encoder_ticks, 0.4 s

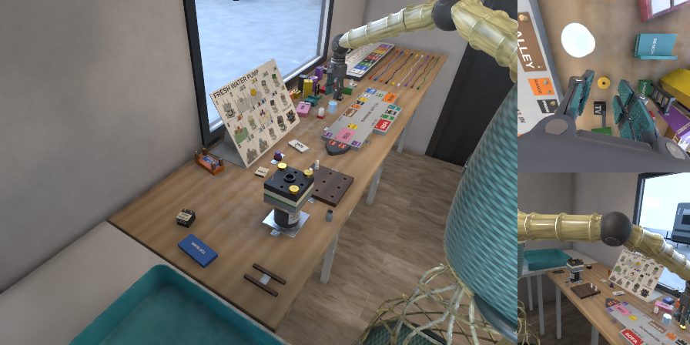R joints 101 48 36 51 -52 -62 -86, 857 -695 61, 0 0 -100, 97 -24 0, 43. Torso joints 711. Base. Camera 193 676 744, 50 -60 -63, -77 -64 0
3199,2589,2457,2632,1459,1343,1070,43,711,0,0,2048

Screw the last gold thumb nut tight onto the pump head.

3167,2580,2460,2613,1472,1362,1061,42,711,0,0,2048
